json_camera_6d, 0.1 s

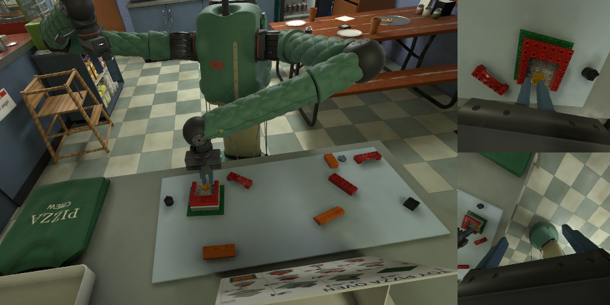R -423 -274 853, 8 74 66, -73 -41 55, 110. L -73 95 849, 8 74 66, -100 6 5, 13. Base. Camera 715, -8 -74 -66
{"right": {"position": [-0.423, -0.274, 0.853], "rotation": [-0.679, 0.529, -0.509, -0.730, -0.408, 0.549], "gripper": 0.110}, "left": {"position": [-0.073, 0.095, 0.849], "rotation": [0.001, 0.666, -0.746, -0.997, 0.058, 0.051], "gripper": 0.013}, "base": [0.000, 0.000, 0.000]}

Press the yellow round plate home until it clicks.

{"right": {"position": [-0.423, -0.274, 0.853], "rotation": [-0.679, 0.529, -0.509, -0.730, -0.408, 0.549], "gripper": 0.110}, "left": {"position": [-0.085, 0.101, 0.860], "rotation": [0.001, 0.666, -0.746, -0.997, 0.057, 0.050], "gripper": 0.013}, "base": [0.000, 0.000, 0.000]}
